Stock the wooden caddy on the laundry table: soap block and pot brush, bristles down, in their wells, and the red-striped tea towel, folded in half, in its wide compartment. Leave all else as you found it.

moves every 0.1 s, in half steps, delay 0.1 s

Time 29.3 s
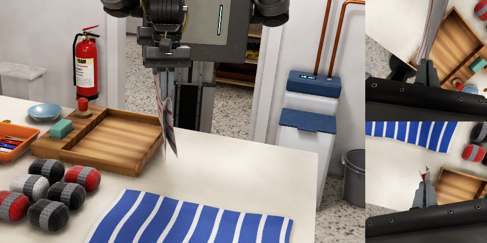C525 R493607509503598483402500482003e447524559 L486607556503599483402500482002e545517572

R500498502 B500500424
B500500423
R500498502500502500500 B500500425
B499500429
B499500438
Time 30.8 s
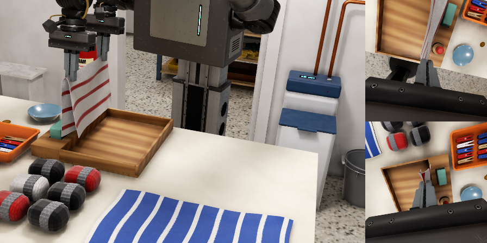C525 R433607534496598483403500526003e411523601 L446607579495599484403500526002e504517569

hold
hold
R502502500 L502502500
R502516500 L502516500
R506536499 L506536499
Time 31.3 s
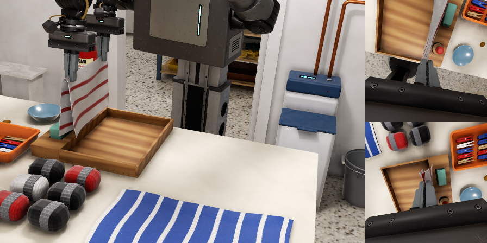C525 R433607534496598483403500525003e411523601 L446607579495599484403499526002e504517569

R519564495 L519564495
R536584487 L534584489
R558590481 L558588481
R574582477 L575580475
R581572476 L581572476
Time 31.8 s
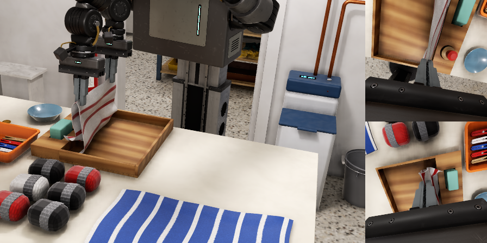C525 R441625531496599484403500525003e413533594 L455625576495599483403500526002e503526561

R578566478 L578566480e523532453
R572564479 L572564481e521532459
R568564480 L568562480e520536461
R568564480 L568564480e521542459
R568564480 L568564480
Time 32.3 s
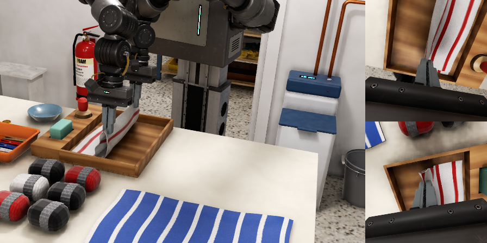C525 R460642526496599484403500525003e428547583 L473642571495598483403499526002e509535548

R562560481 L562560481
R551556486 L551556486
R534548491e530550488 L536548491
R521536493e517544493 L523536493
R510520498e513522496 L510520498
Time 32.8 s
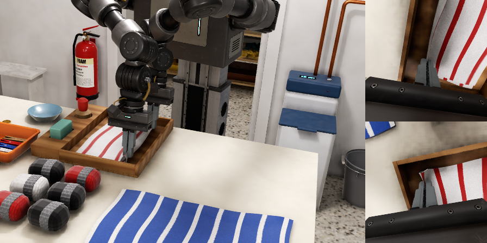C525 R473656522496599484403500525003e441560578 L486656567495599484403499526002e513547540

Re506504499
hold
hold
R500500500 L500500500
R500500500500498500519 L500500500500498500519
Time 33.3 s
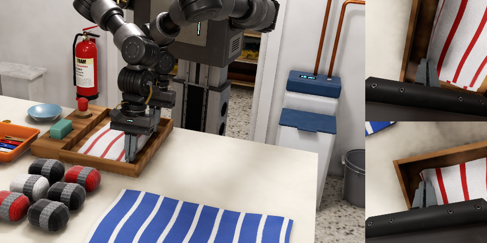C525 R474658522496598483403500525003e443563578 L487658567495599484403499526002e514549539

hold
R500500500500500500500 L500500500500500500500
hold
L500500500
hold
R502492500 L502492500
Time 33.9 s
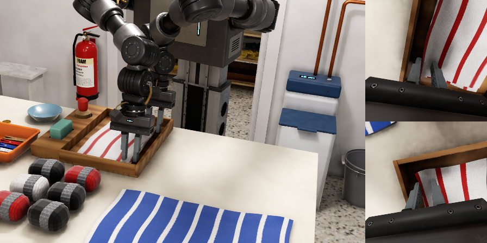C525 R474658521496599483403500525022e443563578 L487658567495599484403499525021e514549539

R506480499 L506480499
R509462497 L509464497
R512446498 L512450498
R508428499500500500506 L513432496500500500505
R497410506 L513414496e541418510
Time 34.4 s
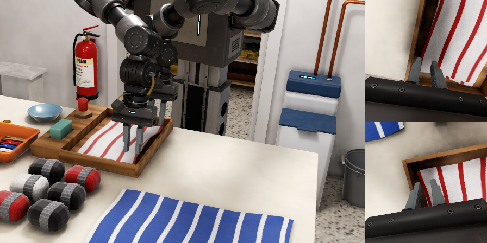C525 R476650521496598483403500525022e444558578 L489650567495599484403499525021e517544538

R480402513500500500523 L519404493500500500518e555408512
R460404524 L530404490
R449408531500500500519 L535404485500500498520
R449414529 L537412483
R456428524502500500507 L533426485500500500508
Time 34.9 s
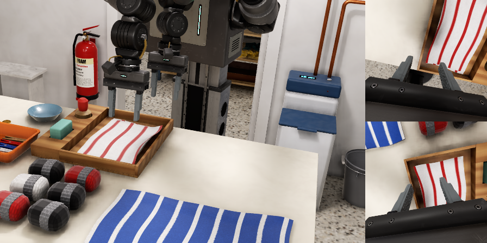C525 R468626526496598482403500525061e435542583 L496626564495598483403500525061e532523541

R469450517 L524448490
R482472511 L513470494
R493488505 L505488497
hold
hold
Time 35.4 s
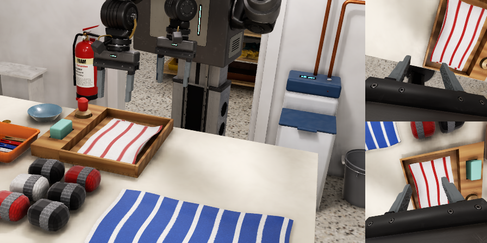C525 R462617529496598483403500525066e428533588 L500616562495598483403499525066e544514542

hold
hold
hold
hold
hold
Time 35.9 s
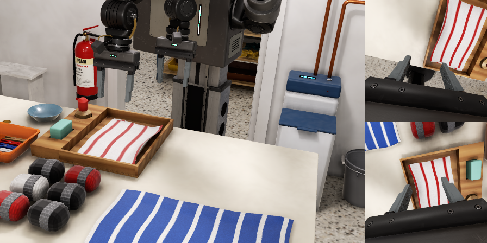C525 R462617529496599483403500525066e429533588 L500616562495598483403499525066e544514542

hold
R500500500
hold
hold
hold
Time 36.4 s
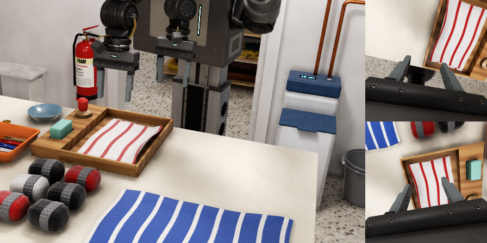C525 R462617529496599483403500525066e429533588 L500616562495598483403499525066e544514542

done
